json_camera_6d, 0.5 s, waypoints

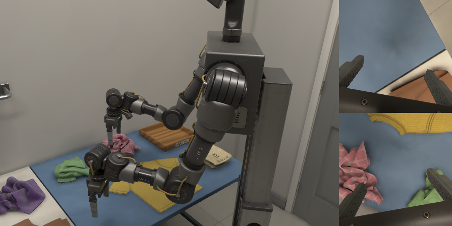R -271 117 1645, -4 91 41, -19 40 -90, 110. L -262 344 1262, -4 91 41, -18 40 -90, 110. Base. Camera 1755, 4 -91 -41
{"right": {"position": [-0.271, 0.117, 1.645], "rotation": [0.982, 0.111, -0.153, -0.185, 0.401, -0.897], "gripper": 0.110}, "left": {"position": [-0.262, 0.344, 1.262], "rotation": [0.984, 0.109, -0.145, -0.176, 0.401, -0.899], "gripper": 0.110}, "base": [0.000, 0.000, 0.000]}

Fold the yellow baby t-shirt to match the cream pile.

{"right": {"position": [-0.176, 0.139, 1.664], "rotation": [0.938, 0.174, -0.300, -0.344, 0.380, -0.858], "gripper": 0.033}, "left": {"position": [-0.164, 0.337, 1.314], "rotation": [0.948, 0.162, -0.273, -0.316, 0.384, -0.868], "gripper": 0.040}, "base": [0.000, 0.000, 0.000]}
